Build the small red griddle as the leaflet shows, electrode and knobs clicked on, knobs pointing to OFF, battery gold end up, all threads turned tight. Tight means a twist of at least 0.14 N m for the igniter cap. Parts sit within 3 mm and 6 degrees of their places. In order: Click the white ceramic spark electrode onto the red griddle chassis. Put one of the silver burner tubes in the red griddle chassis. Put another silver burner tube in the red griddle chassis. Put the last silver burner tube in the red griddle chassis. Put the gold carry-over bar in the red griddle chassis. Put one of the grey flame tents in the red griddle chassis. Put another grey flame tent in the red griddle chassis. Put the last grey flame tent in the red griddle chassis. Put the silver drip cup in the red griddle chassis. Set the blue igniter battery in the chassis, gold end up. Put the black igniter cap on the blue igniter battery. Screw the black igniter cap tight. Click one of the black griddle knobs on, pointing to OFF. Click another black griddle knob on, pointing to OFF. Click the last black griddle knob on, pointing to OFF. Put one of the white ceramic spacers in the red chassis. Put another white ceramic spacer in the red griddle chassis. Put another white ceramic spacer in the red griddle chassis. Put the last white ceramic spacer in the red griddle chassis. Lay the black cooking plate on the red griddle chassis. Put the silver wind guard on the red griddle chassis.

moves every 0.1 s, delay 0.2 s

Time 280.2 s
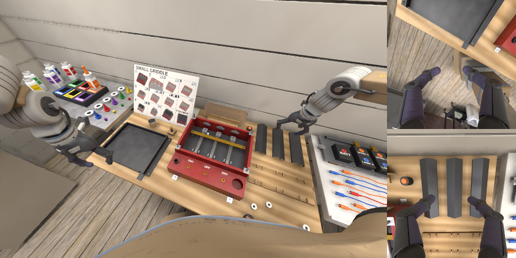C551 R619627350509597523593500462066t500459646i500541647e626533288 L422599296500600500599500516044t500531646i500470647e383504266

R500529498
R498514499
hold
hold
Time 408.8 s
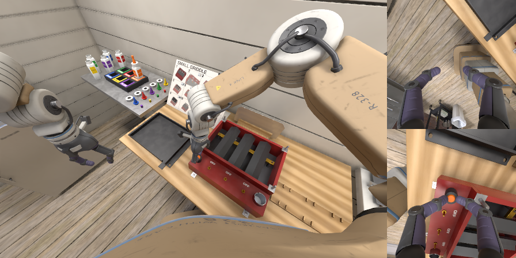C551 R506627317501600500557499582014t500485644i500516645e549523310 L422600297500600500599500515045t500531646i500470647e382510267

R501501497500557500500t500512495i500478490
R501501497499557500500t500513494i500477489
R500501498500556500500i500476489
R500501498500556500500t500514494i500474488
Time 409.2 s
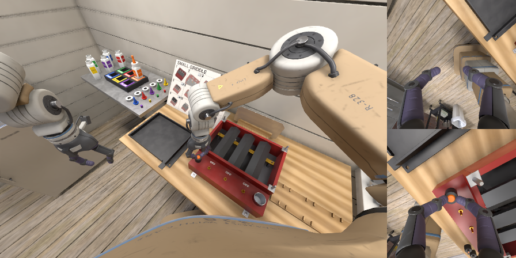C551 R506627317501600500598499518014t500485644i500516645e551528312 L422599297500600500599500515045t500531646i500470647e382510267

R500501498500555500500t500515493i500473487
R500501498500557501500
R500501498500556501500t500516492i500472485e503508501
R500501498500556501500
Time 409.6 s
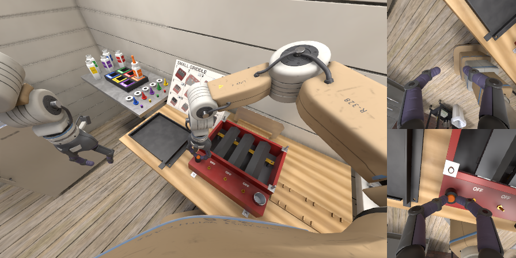C551 R506627317501600500577499436014t500485644i500516645e553533313 L422599297500600500599500515045t500531646i500470647e382510267

R500501499500557500500e498500500
R500501499500557500500
R500501499500556500500e498500500
R500501499500550500500e498501500
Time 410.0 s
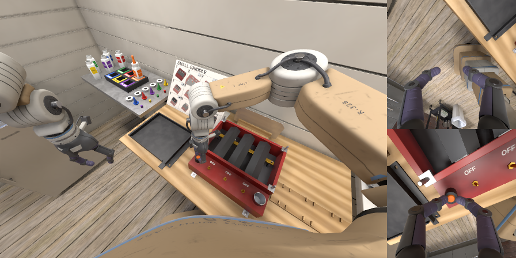C551 R506627317500600500519500402014t500485644i500516645e554534313 L422600297500600500599500515045t500531646i500470647e382510268

R500501499500542500500
R501500500500535500500e500501499
R501500500500531501500e500498501
R501500500501530500500
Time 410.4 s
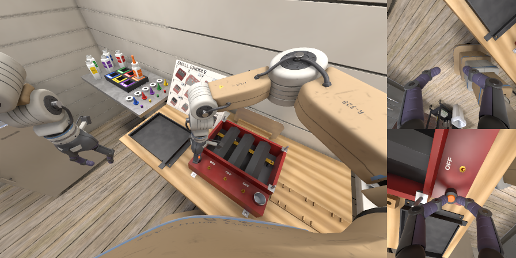C551 R506628317500600499451500413014t500485644i500516645e554535313 L422600297500600500599500515045t500531646i500470647e382510268

R501500500501531500500
R501500500500530500500e500503500
R501500500500530500500e498498500
R502500499500530500500
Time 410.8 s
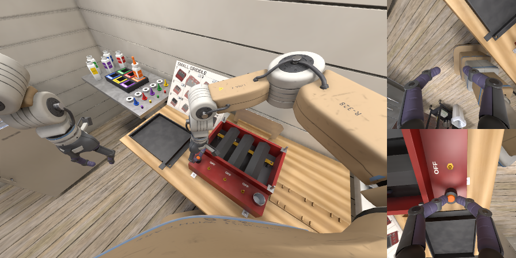C551 R506628317500600500420500440014t500485644i500515645e554535313 L422600297500600500599500515045t500531646i500470647e382510268

R502501499500531500500e499502501
R502501499500527500500
R502501499501519500500e498498500
R502501499500514500500
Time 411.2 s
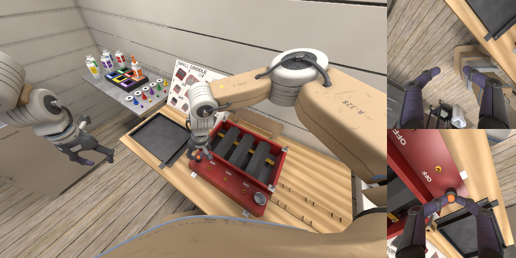C551 R506628317500600500404500471014t500485644i500515645e554535313 L422600297500600500599500515045t500531646i500470647e383510268

R502501499500511500500
R502501499500511500500
R502501499500510500500
R502501499500514500500
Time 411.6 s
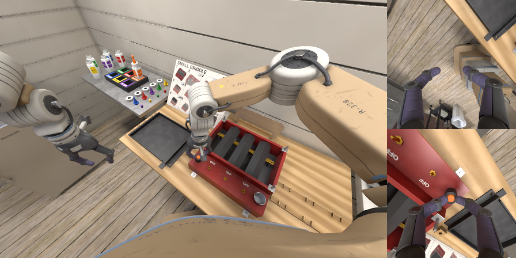C551 R506627317500600500400500492014t500485644i500515645e554534313 L422600297500600500599500515045t500531646i500470647e383510268

R502501499500522500500e499503501
R502501499500525500500e498499500
R502501499500519500500
R503501499500513500500
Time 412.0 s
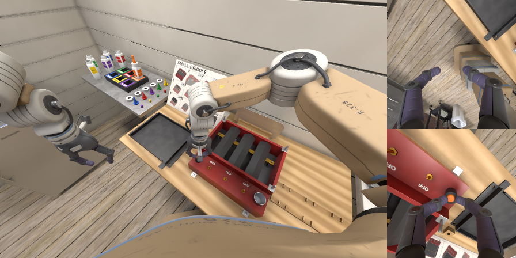C551 R506628317500600500401500517014t500485644i500515645e554535313 L422600297500600500599500515045t500531646i500470647e383510268

R503501499500511500500e500501500
R503501499500511500500
R503501499500511500500
R503501499500509500500
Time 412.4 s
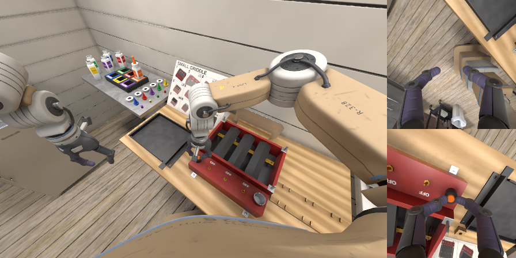C551 R506628317500600500405500532014t500485644i500515645e554534313 L422600297500600500599500515045t500531646i500470647e383510268

hold
hold
hold
hold
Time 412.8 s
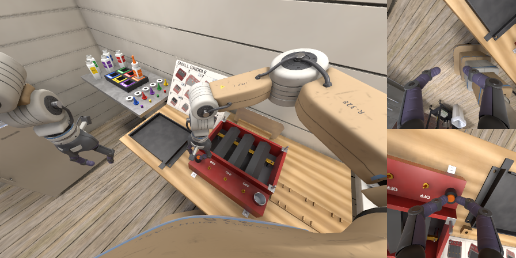C551 R506628317499600500408499539014t500485644i500515645e554535313 L422600297500600500599500515045t500531646i500470647e383510268

hold
hold
hold
R501499499500500500500
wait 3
Rt500516493i500474487
Rt500507497i500485494
Rt500495501i500502500
Rt500489502i500510502
Rt500488502i500512502
Rt500489502
Rt500497500i500504500
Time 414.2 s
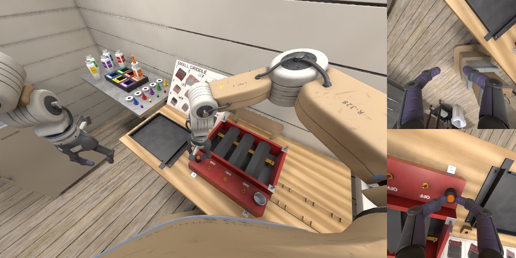C551 R506628317499600500408500539025t500478645i500520646e554535313 L422600297500600500599500515045t500531646i500470647e382510268

hold
R502492499t500497500i500504500 L506501498500496500500t500503500i500496500
R505477499e503476499 L520507495500486500500
R509468499500494500500i500504500 L534513492500477500500i500497500
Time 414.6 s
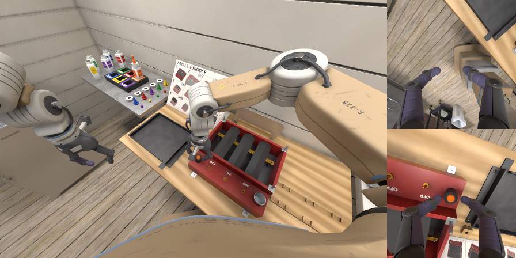C551 R506628317499600500408500539037t500473646i500526646e554534313 L422600297500600500599500515045t500531646i500470647e383510268

R513473499500480499500 L543518490500470500500
R515483499500466500500 L547520490500466500500
R517490499500460500500 L547521490500465500500
R519491499500459500500 L545519490500467500500
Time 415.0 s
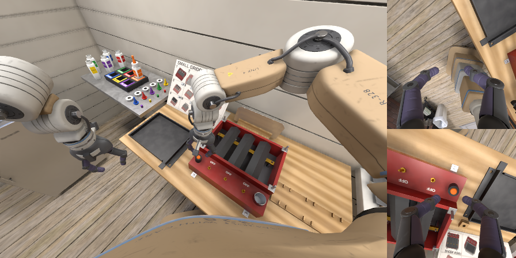C551 R510617317500600500401500515044t500469646i500530647e558523313 L438607294500600500585501552051t500534646i500466647e393514278

R520492499500460500500e515487499 L536515491501474500500
R519492499500460500500e516489499 L525510493501481499500
R519492499500460500500 L513505496
R519493498500460500500
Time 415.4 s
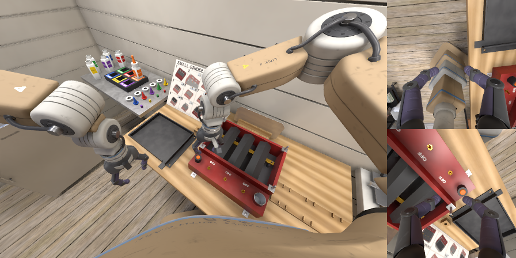C551 R516614317499600500406499466045t500469646i500530647e565518313 L452614291499600500562501578051t500534646i500466647e406520287

R518492499500460500500 L500499499500500500500
R519492499500459499500
R519492499501460499500
R519492499500460500500
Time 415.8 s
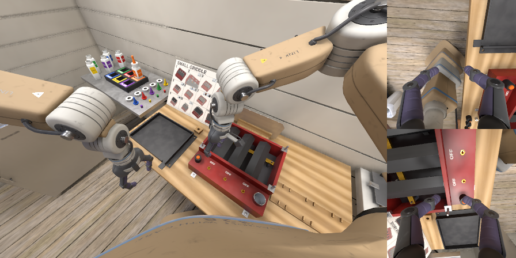C551 R525611317499600500445499416045t500469646i500530647e572514312 L454615291500600500557500582051t500534646i500466647e407521287

R519492499500459500500
R519492499500459500500e515488494
R519492499501459500500
R518492499500460500500
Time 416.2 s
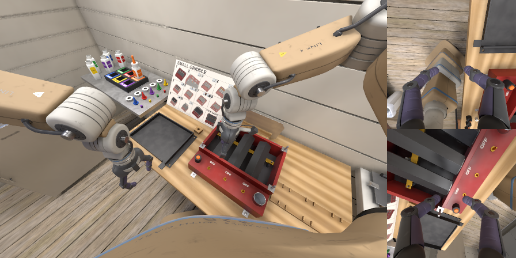C551 R532609317499600500499500400045t500469646i500530646e579510310 L454615291500600500558500582051t500534646i500466647e407521287

R519492499500460500500
R519492499500459500500
R519492498500459500500
R518492498500460499500
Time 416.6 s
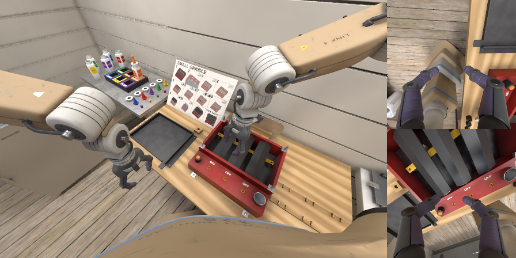C551 R540606317499600500553500415045t500469646i500530646e586507307 L454615291500600500558500582051t500534646i500466647e407521287

R518492499501460499500
R518492499501460500500e517499494
R518492499500460500500e519504495
R519493499500460500500
